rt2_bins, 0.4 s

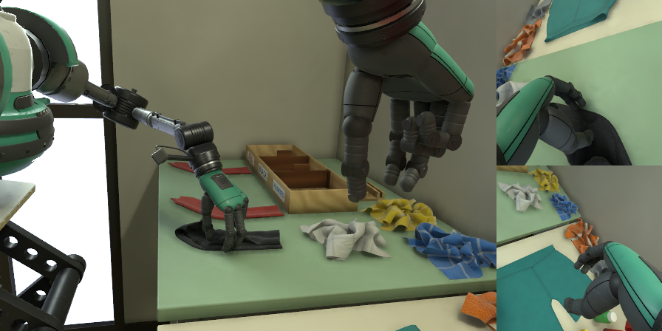R 503 -380 278, -1 1 -100, 89 45 0, 49, tips 15 15 125, 23 79 126, 6 79 126, -10 40 66, -22 39 59. L 429 46 19, -2 2 -100, -58 81 3, 40, tips 15 -18 124, 24 -73 125, 7 -73 125, -10 -40 66, -21 -39 59. Base. Camera 312 -685 377, 22 94 -26, 98 -21 4

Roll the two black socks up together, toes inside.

0 128 128 128 128 128 128 124 128 128 128 128 128 128 128 128 128 128 128 128 128 128 128 126 131 128 127 127 128 115 128 132 128 128 124 128 128 124 128 128 128 128 128 128 128 128 128 128
